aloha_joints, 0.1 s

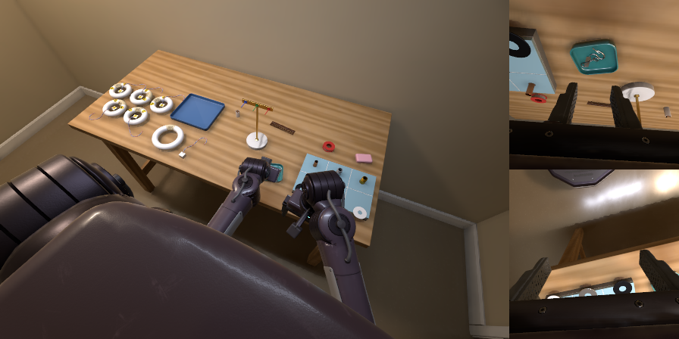R joints 5 -4 -42 100 0 -107 42, 373 49 225, 0 0 -100, 0 100 0, 110. L joints -8 -8 5 94 11 -50 -10, 523 256 126, 56 9 -82, -16 99 0, 40. Torso joints 945. Camera 113 40 843, 45 30 -84, 56 -83 0
[-0.132, -0.133, 0.094, 1.639, 0.198, -0.869, -0.176, 0.37, 0.088, -0.078, -0.737, 1.746, 0.002, -1.864, 0.739, 1.00, 0.945]

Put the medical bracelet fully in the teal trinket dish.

done
